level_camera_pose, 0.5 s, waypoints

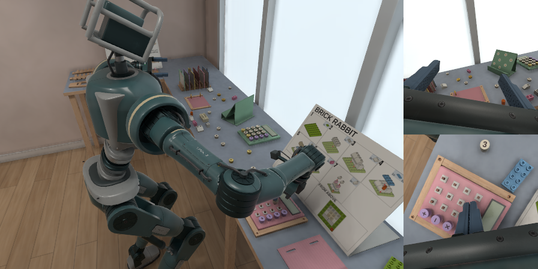R 229 664 624, -32 93 20, 53 0 85, 0. L -211 461 1380, 99 7 13, 10 37 -92, 110. Base. Camera 715, -2 55 84, 100 3 0
R557666406468593520553500585000 L447615595599507513510537408110 B500500500

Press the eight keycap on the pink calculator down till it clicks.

R557668406468593520553500585000
